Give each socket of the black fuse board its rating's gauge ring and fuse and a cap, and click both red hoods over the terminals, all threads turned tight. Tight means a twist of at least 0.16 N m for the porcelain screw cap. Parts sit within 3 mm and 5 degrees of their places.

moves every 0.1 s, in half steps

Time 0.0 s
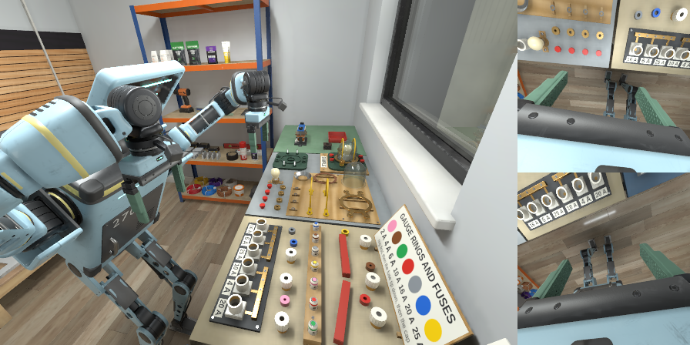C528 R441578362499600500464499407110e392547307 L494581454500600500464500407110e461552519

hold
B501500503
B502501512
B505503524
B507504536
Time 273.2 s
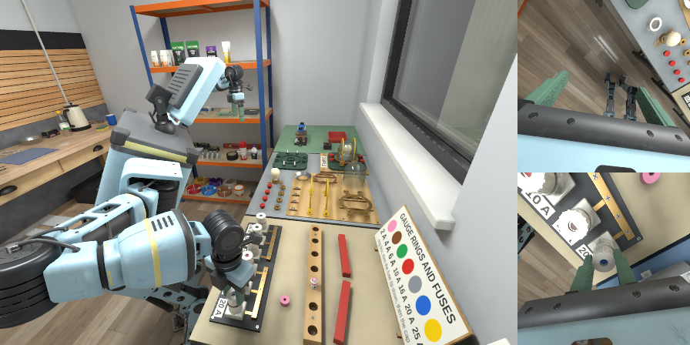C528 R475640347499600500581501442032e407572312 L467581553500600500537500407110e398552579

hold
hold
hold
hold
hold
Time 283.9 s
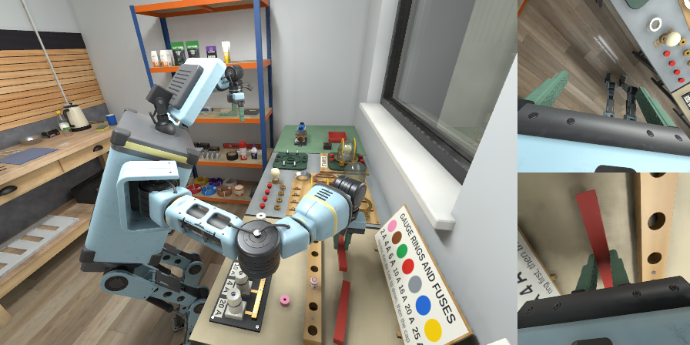C528 R556649393500600500402500521020e493600348 L467581554500600500537500407110e398552579

R416458519503500500500
R402472524504502502500
R395482525504502502500
R395484525
R395484525504500502500
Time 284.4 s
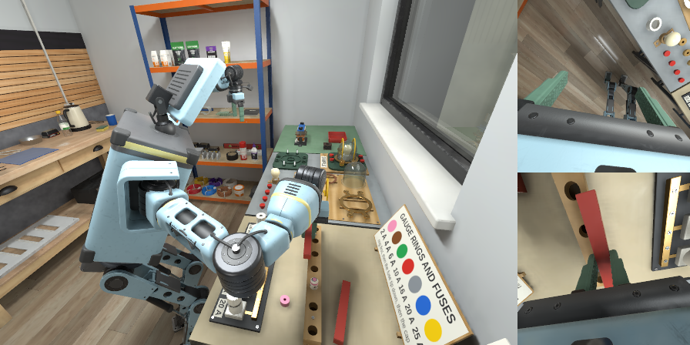C528 R528640399501600503402500522020e484597336 L467581553500600500537500407110e398552579

R395484525504502502500
R395488525504502502500e475486477
R399496524
R422516519
R450538514501500501500
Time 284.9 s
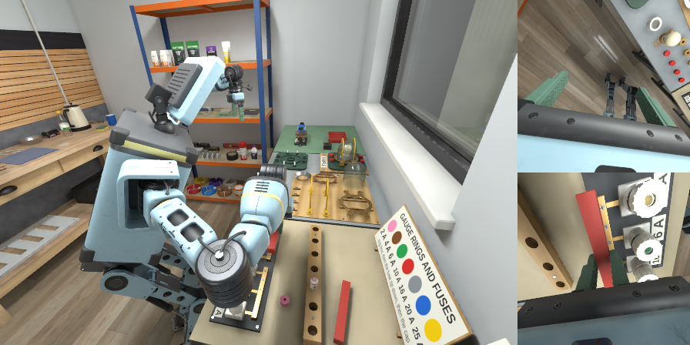C528 R504639404501600505403500523020e478595330 L467581553500600500537500407110e398551579

R476542506
R491536503
R499522501
hold
hold
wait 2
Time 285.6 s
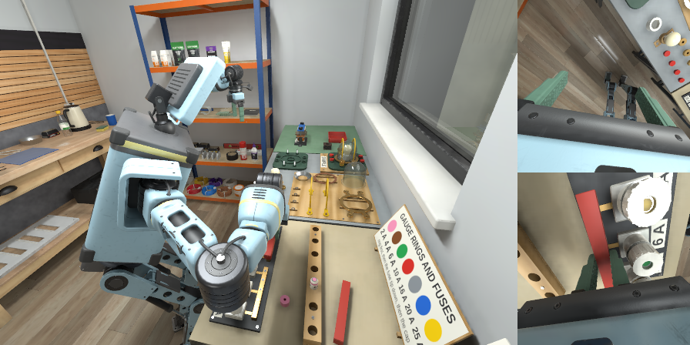C528 R501647405501600505403500523020e477597329 L467581553500600500537500407110e398551579

R501506499
R501512499
R500512503
R501510507
R501510504499500501500
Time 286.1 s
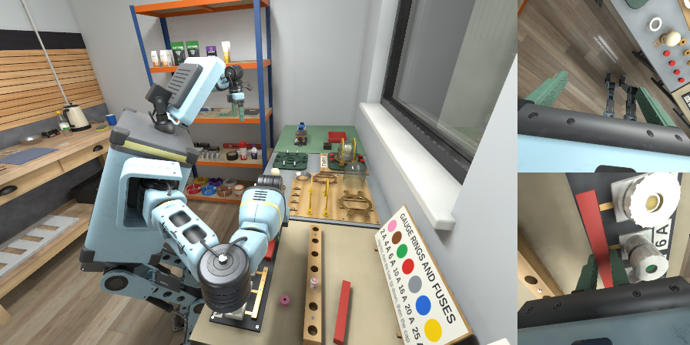C528 R502649406501600505403500523020e477598329 L467581553500600500537500407110e398551579

R500510503496500501500
R500512500494500500500
R500514500493500501500
R500516500
R500518500
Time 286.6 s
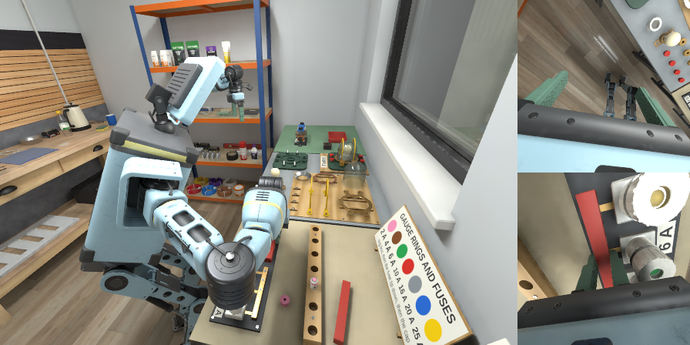C528 R501652406500600500403500523020e479600332 L467581554500600500537500407110e398551579

R500520500
R500524500
R500524500
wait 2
R500514500
R500506500
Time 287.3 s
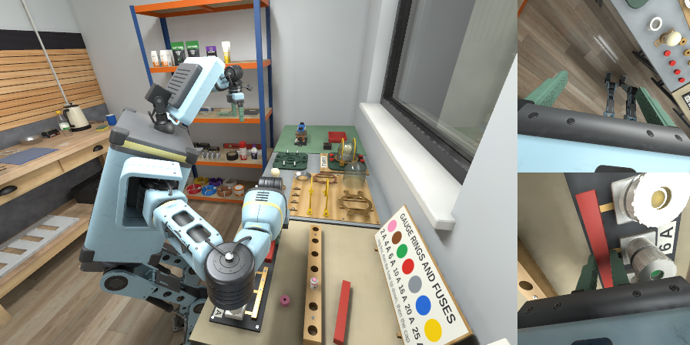C528 R501652406500600500403500523020e479600332 L467581554500600500537500407110e398552579

R500500500
R500496500
hold
R500494500
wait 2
R500498500
hold
R500500500
R500500500500500500510
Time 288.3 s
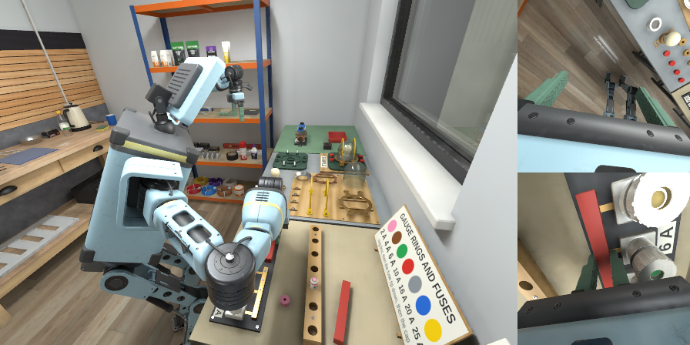C528 R501652406500600500403500523020e479600332 L467581553500600500537500407110e398551579

hold
hold
hold
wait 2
R500484500
R500464500
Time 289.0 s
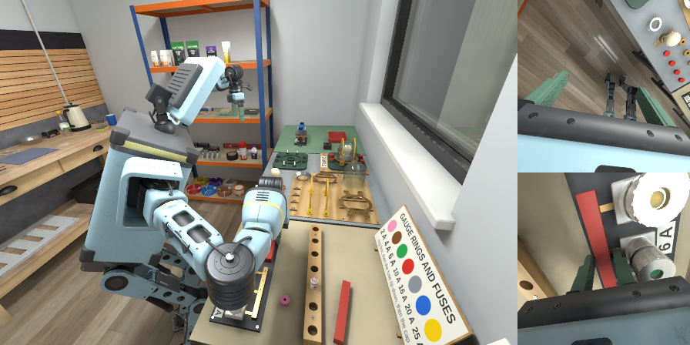C528 R502651406500600500403500523030e479600332 L467581553500600500537500407110e398551579

R500436500e504476499
R501418499500500500505
R506422492
R515440481501502501500
R532466453501504501500
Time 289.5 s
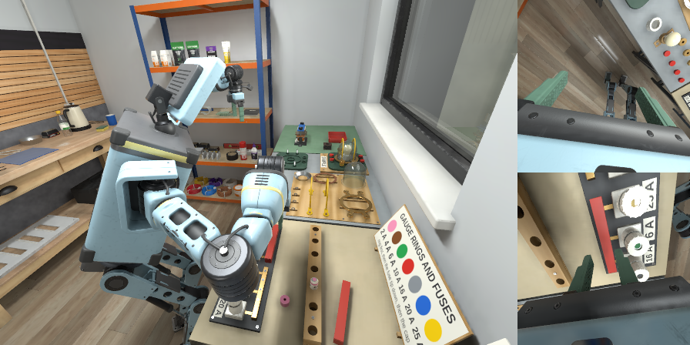C528 R502634405500600500403500523035e480594331 L467581554500600500537500407110e398552579

R552488427500506500500
R562504414500508500500
R563512413500510500500
R562514411499510499500
R563516410497508500500
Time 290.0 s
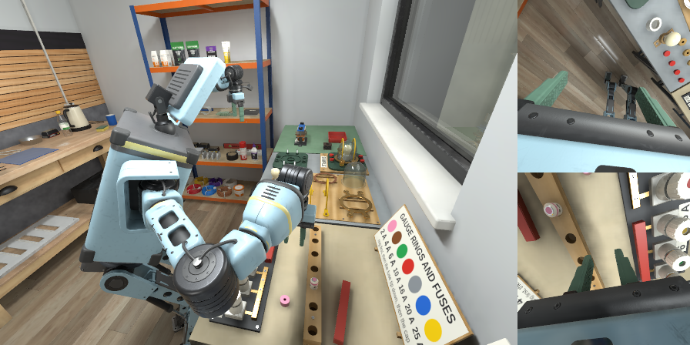C528 R519633382499600501405499530035e470592323 L467581553500600500537500407110e398552579

R563514410499508499500
R565514411499510499500
R563514413500510500500
R563518413500508500500
R559526417499508499500
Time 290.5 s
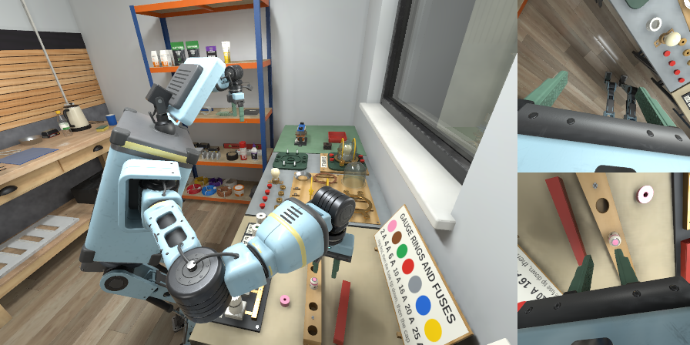C528 R536637358499600501408498538035e468593322 L467581553500600500537500407110e398552579

R553534428499508499500
R535538453
R518534478
R506520495
hold
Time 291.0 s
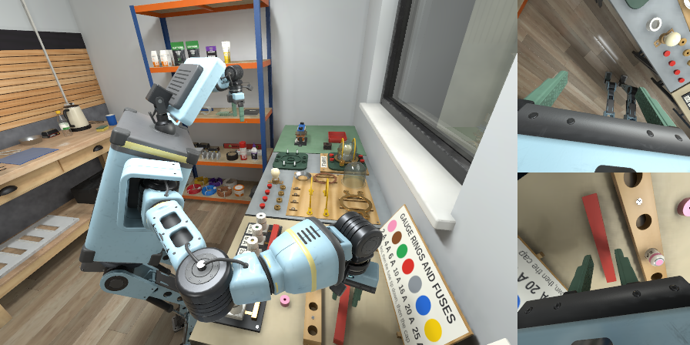C528 R544645347499600501409499541035e470595324 L467581553500600500537500407110e398552579

hold
hold
hold
R501500501
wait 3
R500514500
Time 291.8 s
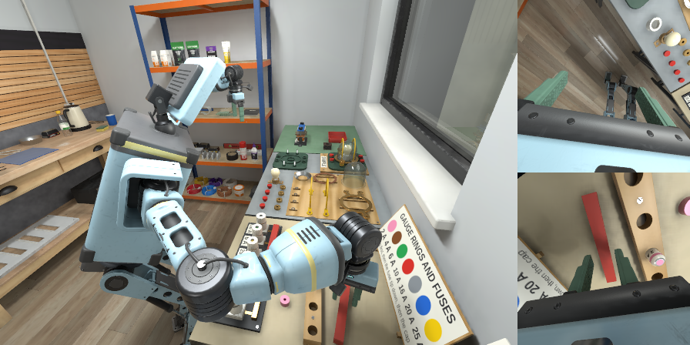C528 R544645347499600500409499541035e470595324 L467581553500600500537500407110e398552579

R500528500
R500534500e499498499
R500532500
R501524499
R499520499
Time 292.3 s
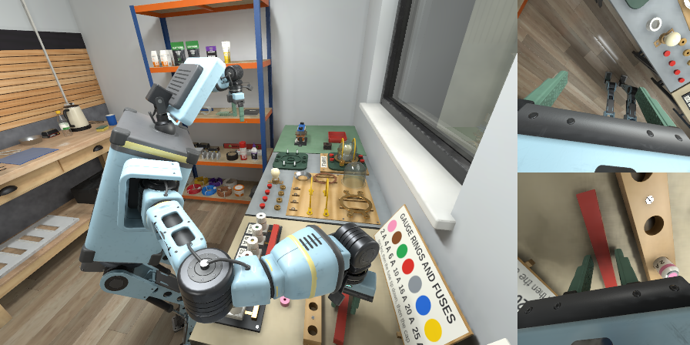C528 R544654347499600500409499541035e470595324 L467581553500600500537500407110e398552579

R500510500
hold
hold
R500500500500500500465
hold
hold
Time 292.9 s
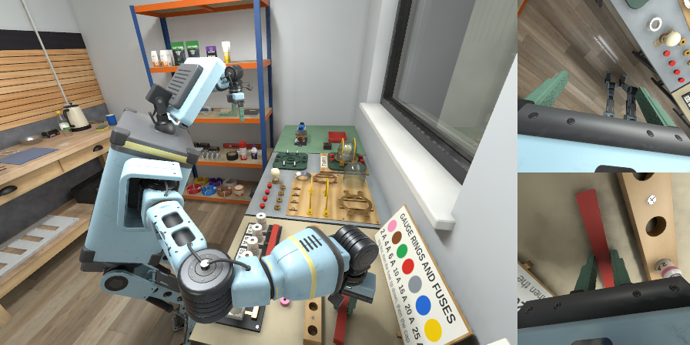C528 R544654347499600500409499541021e470595324 L467581553500600500537500407110e398552579

hold
hold
hold
R500484500
R497466500500498500500
R484442504
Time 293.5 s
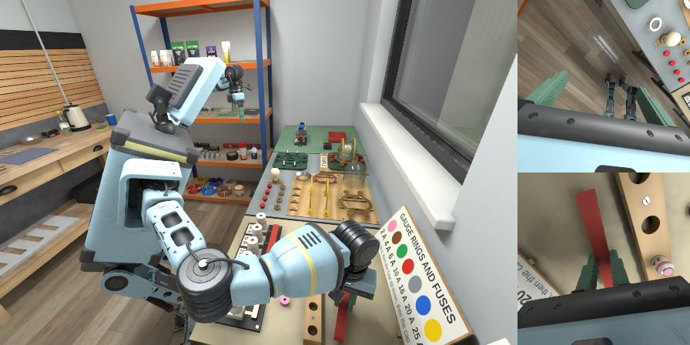C528 R544651347499600500409499541020e470595324 L467581553500600500537500407110e398552579

R467428509501496499500
R437440515503492500500
R413460522503490500500
R400480525503490500500
R397490528506490500500
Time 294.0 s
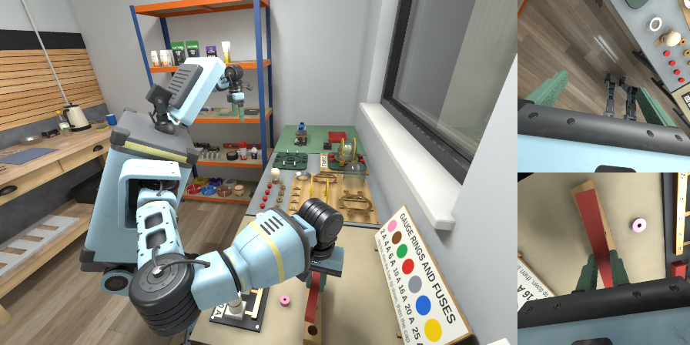C528 R526638351501600502406500534020e457589316 L467581553500600500537500407110e398552579

R394494528506488500500e420478471
R394496528504488502500e421486475
R394498528504490502500
R399506527503490500500
R420524520503494500500
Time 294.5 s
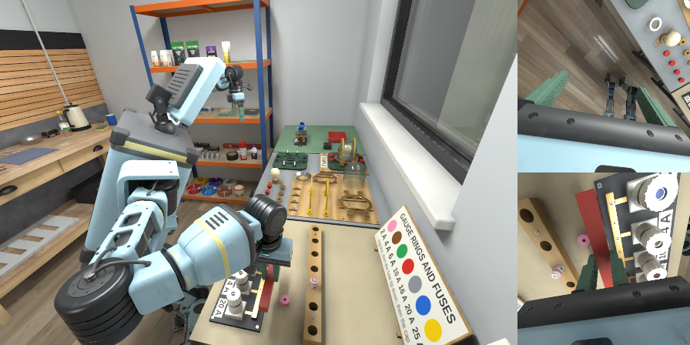C528 R496638359501600505403500524020e435584310 L467581553500600500537500407110e398552579

R449540515503496500500
R474544508
R491538503
R500522500
hold
